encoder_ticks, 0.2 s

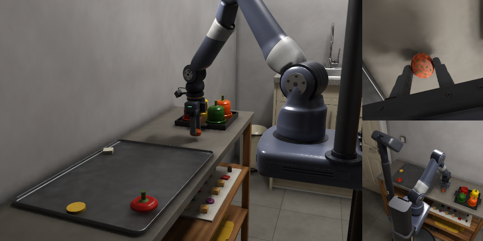R joints 18 46 97 0 38 -19, 460 -131 44, 0 0 -100, 1 -100 0, 40. Torso joints 580. Base. Camera -5 1082 461, 38 -88 -28, -92 -39 -3
2255,2566,3150,2049,2478,1837,40,580,0,0,2048

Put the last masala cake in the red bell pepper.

2276,2526,3116,2049,2553,1816,39,580,0,0,2048
